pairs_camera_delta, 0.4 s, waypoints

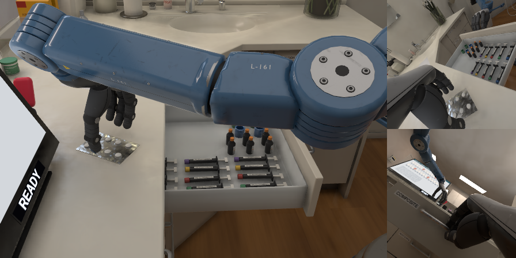R 305 0 1039, -81 57 17, -56 -63 -55, 0, tips 22 57 177, 31 78 178, 5 76 177, -18 76 173, -39 76 155. L -181 6 801, -8 82 56, -41 49 -77, 84, tips 21 -14 177, 30 -119 178, 6 -119 178, -18 -120 173, -39 -123 155. Camera 636, 1 -84 -55

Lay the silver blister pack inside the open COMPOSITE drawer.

R: position x=+1 y=-2 z=-1 rotation rx=+0.1 ry=+0.0 rz=+0.1 thumb thumb_x=+3 thumb_y=+29 thumb_z=-11 index index_x=-2 index_y=-16 index_z=-6 middle middle_x=+0 middle_y=-5 middle_z=-3 ring ring_x=+1 ring_y=-3 ring_z=-1 little little_x=+0 little_y=+1 little_z=+0 | L: position x=-6 y=+28 z=+22 rotation rx=-1.5 ry=+2.0 rz=-3.2 grip=+1 thumb thumb_x=+0 thumb_y=+0 thumb_z=+0 middle middle_x=+0 middle_y=+0 middle_z=+0 ring ring_x=+0 ring_y=+0 ring_z=+0 little little_x=+0 little_y=-1 little_z=-1
